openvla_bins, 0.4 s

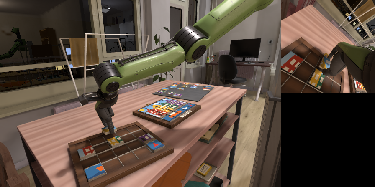R -118 125 580, 21 93 31, -53 -16 83, 25, tips 15 19 124, 15 74 125, 7 45 63, -10 43 56. Base. Camera 335, -5 -96 -29

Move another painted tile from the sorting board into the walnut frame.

129 139 132 124 128 129 26 128 128 128 128 128 128 128 128 128 128 128 128 128 128 128
